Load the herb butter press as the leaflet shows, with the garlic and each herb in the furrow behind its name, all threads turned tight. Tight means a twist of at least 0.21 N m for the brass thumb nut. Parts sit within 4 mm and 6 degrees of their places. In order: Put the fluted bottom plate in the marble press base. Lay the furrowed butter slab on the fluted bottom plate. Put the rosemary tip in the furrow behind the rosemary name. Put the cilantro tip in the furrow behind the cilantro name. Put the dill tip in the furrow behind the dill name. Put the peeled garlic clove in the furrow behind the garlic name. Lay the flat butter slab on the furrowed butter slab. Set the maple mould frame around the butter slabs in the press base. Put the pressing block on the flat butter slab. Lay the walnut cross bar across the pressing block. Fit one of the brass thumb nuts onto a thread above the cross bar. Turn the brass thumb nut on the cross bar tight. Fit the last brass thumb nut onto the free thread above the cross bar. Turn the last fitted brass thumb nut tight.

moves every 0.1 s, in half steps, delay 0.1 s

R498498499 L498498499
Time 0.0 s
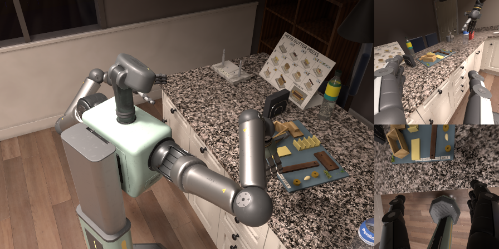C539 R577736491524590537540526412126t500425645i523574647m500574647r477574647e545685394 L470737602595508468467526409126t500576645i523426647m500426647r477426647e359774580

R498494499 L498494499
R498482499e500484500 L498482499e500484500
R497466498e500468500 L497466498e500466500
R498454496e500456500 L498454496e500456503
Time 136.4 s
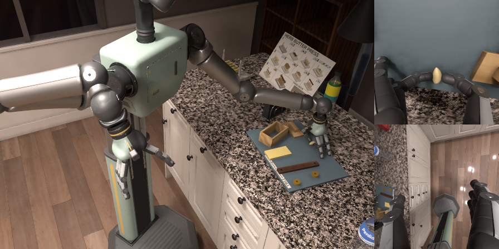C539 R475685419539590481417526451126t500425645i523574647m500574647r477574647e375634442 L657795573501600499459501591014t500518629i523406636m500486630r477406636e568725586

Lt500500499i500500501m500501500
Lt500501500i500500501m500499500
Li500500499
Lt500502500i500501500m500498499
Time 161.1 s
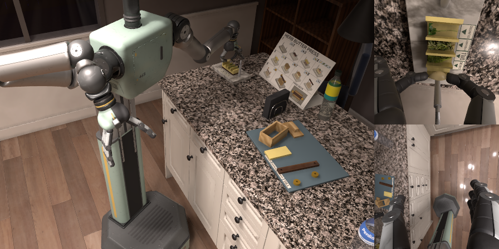C539 R460685449539590480417526451126t500425645i523574647m500574647r477574647e360634471 L569780752496600505415499448031t500526629i523402633m500477630r477401632e522726674

hold
hold
hold
hold
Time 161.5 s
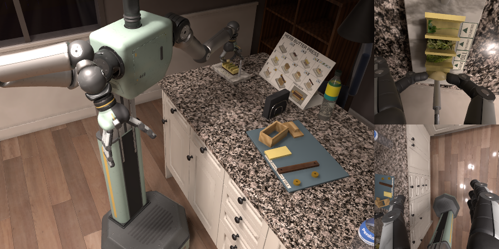C539 R460685449539590480417526451126t500425645i523574647m500574647r477574647e360634471 L569781752496600505415499448031t500526629i523402633m500477630r477401632e522726675

L498498499500498500500
hold
hold
L496502500
L493508500
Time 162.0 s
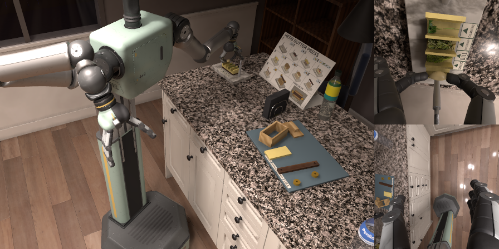C539 R460685449539590480417526451126t500425645i523574647m500574647r477574647e360634471 L569781752496600505415499447031t500526629i523402633m500477630r477401632e522726675

L493512500
L496510500502500501500
L497506501
hold
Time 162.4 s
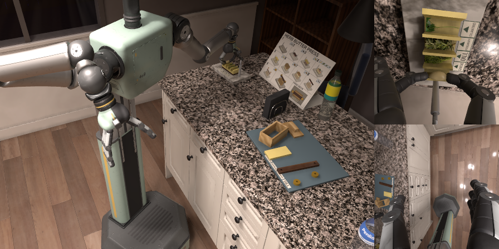C539 R460685449539590480417526451126t500425645i523574647m500574647r477574647e360634471 L568783752495600506415499447031t500526629i523402633m500477630r477401632e521727674

hold
hold
L498506499
L497512501499502497500
L497514501
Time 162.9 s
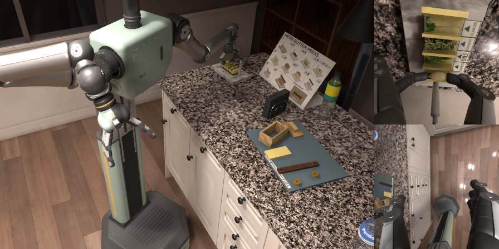C539 R460685449539590480417526451126t500425645i523574647m500574647r477574647e360634471 L568784753495600506415499447031t500526629i523402633m500477630r477401632e521727674

L498512499
L498508499
hold
hold
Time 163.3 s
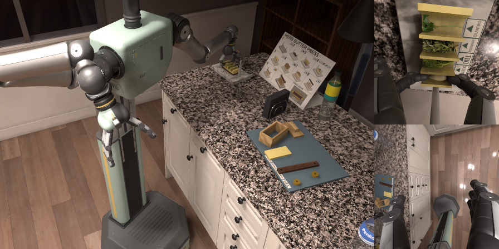C539 R460685449539590480417526451126t500425645i523574647m500574647r477574647e360634471 L568787753496600506415500447031t500526629i523402633m500477630r477401632e521727674

hold
Li500499499
Li500499500m500501500
Lt500501500m500499500
Li500499499
Lt500502500i500501501m500498500
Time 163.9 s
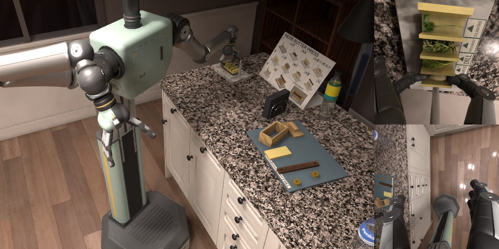C539 R460685449539590480417526451126t500425645i523574647m500574647r477574647e360634471 L568787753496600506415500447032t500527629i523402633m500476631r477401632e521727674

Lt500502500m500498500
Lt500505500i500498498m500494500r500498498
Li500496497r500497498
Lr500497498
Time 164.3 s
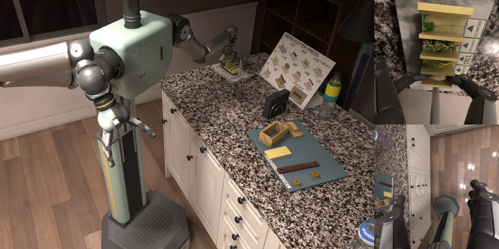C539 R460685449539590480417526451126t500425645i523574647m500574647r477574647e360634471 L568787753496600506415500447041t500530628i523401632m500472631r477400631e521727674

Li500497497
Lr500499499
hold
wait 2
L498492499
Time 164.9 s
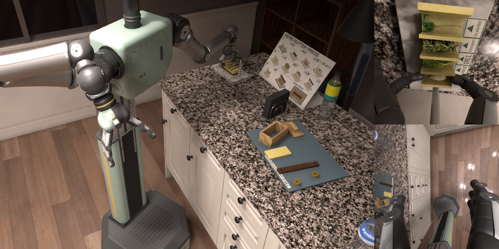C539 R460685449539590480417526451126t500425645i523574647m500574647r477574647e360634471 L568787753496600506415500447044t500532628i523398629m500470631r477399630e521727674

L498482499
L498470499
L497458501
L497458501
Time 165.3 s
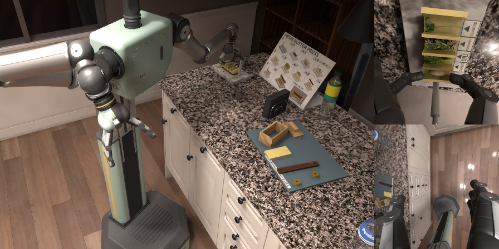C539 R460685449539590480417526451126t500425645i523574647m500574647r477574647e360634471 L568782753496600506415500448044t500532628i523398629m500470631r477399631e521727674

L498466499
L498478499
hold
hold
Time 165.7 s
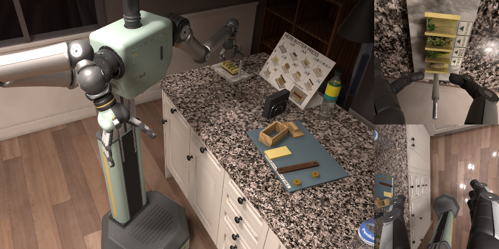C539 R460685449539590480417526451126t500425645i523574647m500574647r477574647e360634471 L568776753496600506415500447044t500532628i523398629m500470631r477399631e521727674

hold
Lt500501503i500501501m500498502r500499499
Lt500508510i500507507m500489510r500506505
Lt500526517i500518513m500473516r500515511
Lt500534514i500524515m500468513r500522513
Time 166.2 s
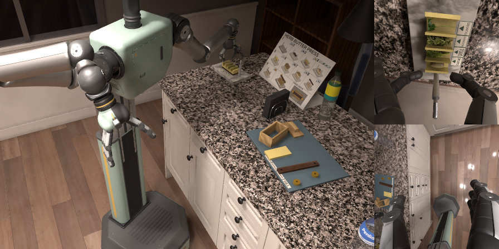C539 R460685449539590480417526451126t500425645i523574647m500574647r477574647e360634471 L568776753496600506415500447066t500541639i523405635m500457641r477406637e521726675

Lt500531507i500521511m500473506r500518509
Lt500519501i500513506r500508503
Lt500512498m500491499
Lm500495499r500502500
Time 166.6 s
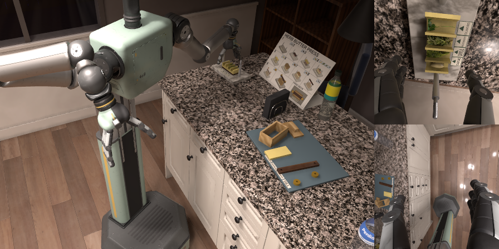C539 R460685449539590480417526451126t500425645i523574647m500574647r477574647e360634471 L568776753496600506415500447124t500572646i523425646m500430647r477424646e521726675

Lt500503499
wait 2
L497498501
hold
Le506494502
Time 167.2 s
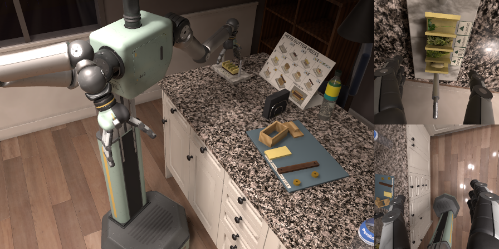C539 R460685449539590480417526451126t500425645i523574647m500574647r477574647e360634471 L568776753496600506415500447126t500576645i523426647m500427646r477426647e521726675

Lt500498500i500501500m500501500
L493484496503500499500t500495500i500504500m500505500r500504500
L487468491508500495500t500492500i500507500m500508500r500508500
L480440487514500490500t500490500i500509500m500510500r500510500
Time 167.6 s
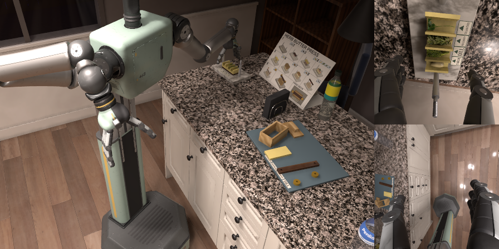C539 R460685449539590480417526451126t500425645i523574647m500574647r477574647e360634471 L568775753497600506415501448126t500573645i523428647m500429647r477427647e521726674

L471418479519502486500t500489500i500510500m500510500r500510500
L473412461521506482500t500491500i500511500m500510500r500510500e452544467
L478420438520512480500t500493500i500511500m500510500r500510500
L493446417514520483500t500494500i500511500m500511500r500511500
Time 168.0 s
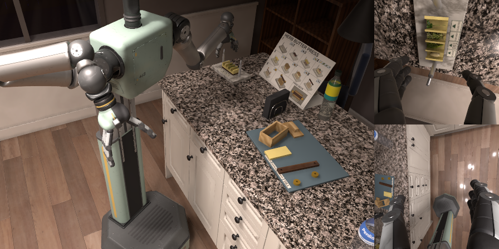C539 R460685449539590480417526451126t500425645i523574647m500574647r477574647e360634471 L563758746510597521414519452100t500560645i523442647m500443647r477442647e510738665

L507474403509526487500t500494500i500511500m500511500r500511500
L517494395506528490500t500493500i500511500m500510500r500511500
L520502394505528492500t500492500i500504500m500505500r500504500
L521506397504530493500t500491500i500504500m500504500r500504500
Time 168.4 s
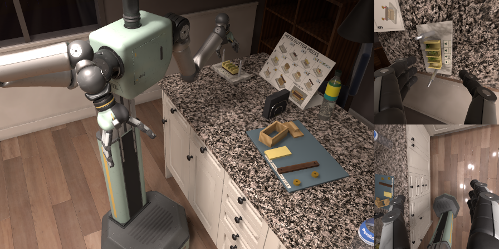C539 R460685449539590480416526451126t500425645i523574647m500574647r477574647e360634471 L564752727523594525410530469083t500555645i523454647m500454647r477453647e507745652

L520506394505530492500t500491500
L519504396506528490500t500497500i500504500m500504500r500504500
L519504396506528490500t500502500i500500499m500501500r500500499e475516420
L520506394507528493500t500500499i500501500r500501500e466512424
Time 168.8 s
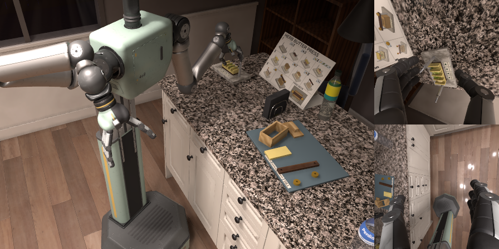C539 R460685449539590480416526451126t500425645i523574647m500574647r477574647e360634471 L569753704534591523408537490071t500547645i523457647m500458647r477457647e503751634

L520508394509528494500e460510429
L522506395510528495500t500488499i500506500m500506500r500506500e450506444
L521506397509526496500t500499500i500500499m500499500r500501500e439502469
L521508400508526498500t500499500i500499500r500499500
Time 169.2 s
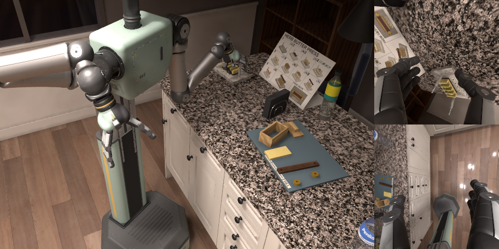C539 R460685448539590480417526451126t500425645i523574647m500574647r477574647e360634471 L574755680543587521410542513068t500545645i523459647m500459647r477459647e494753619

L523508396509528501500m500497500
L522508398508526503500
L523510396508526505500
L523508396507526507500
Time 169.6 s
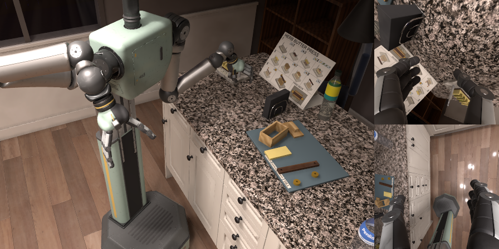C539 R460685448539590481417526451126t500425645i523574647m500574647r477574647e360634471 L579756657547586519414539533068t500544645i523458647m500458647r477459647e480753622

L523508396506528509500
L523510396505528510500
L525512397507526512500
L525512397505526515500
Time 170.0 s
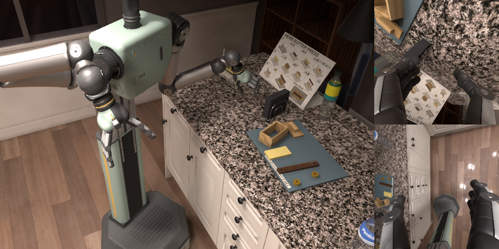C539 R460685448539590480417526451126t500425645i523574647m500574647r477574647e360634471 L584758634544588515420531552068t500544645i523458647m500458647r477458647e481751637

L527510398504526517500
L525510397503526518500
L524512399502528520500
L523512396502528520500
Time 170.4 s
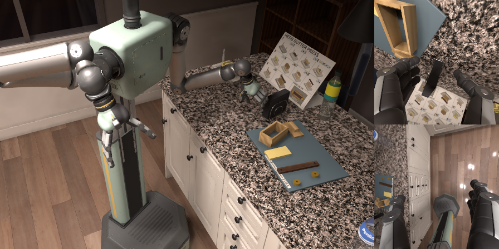C539 R460685448539590480417526451126t500425645i523574647m500574647r477574647e360634471 L590762608535593510431518570068t500544645i523458647m500458647r477458647e500752632

L523512396500528522500
L523512401499528521500
L524512399499528521500
L523512396496528521500
